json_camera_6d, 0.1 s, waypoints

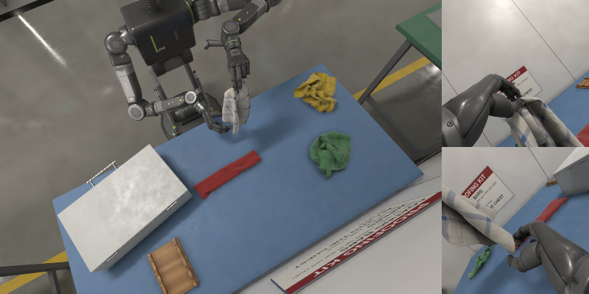R 38 -112 1186, 98 19 2, -17 91 -37, 27, tips 15 25 124, 24 67 125, 6 68 125, -10 40 66, -21 39 60. L 62 -228 942, 17 93 33, -7 -33 94, 0, tips 19 -45 122, 25 -58 125, 6 -53 123, -10 -43 56, -22 -42 51. Base. Camera 2019, -6 -38 -92
{"right": {"position": [0.038, -0.112, 1.186], "rotation": [0.088, -0.358, -0.930, -0.173, 0.914, -0.368], "gripper": 0.027, "thumb": [0.015, 0.025, 0.124], "index": [0.024, 0.067, 0.125], "middle": [0.006, 0.068, 0.125], "ring": [-0.010, 0.040, 0.066], "little": [-0.021, 0.039, 0.060]}, "left": {"position": [0.062, -0.228, 0.942], "rotation": [-0.982, 0.189, -0.009, -0.072, -0.325, 0.943], "gripper": 0.000, "thumb": [0.019, -0.045, 0.122], "index": [0.025, -0.058, 0.125], "middle": [0.006, -0.053, 0.123], "ring": [-0.010, -0.043, 0.056], "little": [-0.022, -0.042, 0.051]}, "base": [0.000, 0.000, 0.000]}

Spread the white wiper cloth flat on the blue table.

{"right": {"position": [0.038, -0.112, 1.185], "rotation": [0.088, -0.357, -0.930, -0.173, 0.914, -0.368], "gripper": 0.020, "thumb": [0.015, 0.029, 0.124], "index": [0.024, 0.062, 0.125], "middle": [0.006, 0.063, 0.125], "ring": [-0.010, 0.040, 0.067], "little": [-0.021, 0.039, 0.060]}, "left": {"position": [0.062, -0.228, 0.942], "rotation": [-0.982, 0.189, -0.011, -0.073, -0.328, 0.942], "gripper": 0.000, "thumb": [0.019, -0.065, 0.112], "index": [0.021, -0.044, 0.120], "middle": [0.005, -0.045, 0.119], "ring": [-0.010, -0.041, 0.057], "little": [-0.022, -0.042, 0.051]}, "base": [0.000, 0.000, 0.000]}
